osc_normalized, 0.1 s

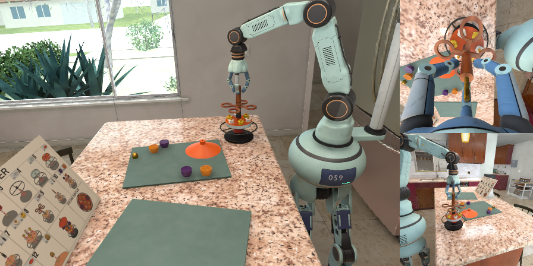R -216 -397 1168, -1 0 -100, 67 74 0, 32, tips 0 -24 146, 21 12 146, -21 12 147. Base. Camera 1160 -528 1590, -91 -4 -42, -2 100 -6

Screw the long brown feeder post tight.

[0.000, 0.000, 0.000, 0.000, 0.000, 0.000, 0.55, 0.000, 0.000, 0.000, 0.000, 0.000, 0.000, 0.000, 0.000, 0.000, 0.000, 0.000, 0.000]
